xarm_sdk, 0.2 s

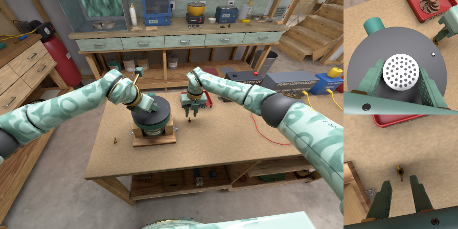R 568 -152 904, 0 1 -100, -1 -100 -1, 31. L 527 39 1025, 46 -34 -82, -62 -78 -2, 53. Base. Head -6 49. Camera 128 -8 1419, 65 -7 -75, -10 -99 0
right.set_servo_cartesian([568.4, -152.4, 903.6, -179.4, 0.1, -0.5])
right.set_gripper_position(237)
left.set_servo_cartesian([527.2, 39.2, 1025.4, -178.4, -34.5, -39.3])
left.set_gripper_position(412)
base.move(0.0, 0.0, 0.0)
head.move(-6.0, 48.8)

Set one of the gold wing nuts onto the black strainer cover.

left.set_servo_cartesian([527.4, 39.3, 1021.1, -178.3, -34.6, -39.2])
left.set_gripper_position(335)
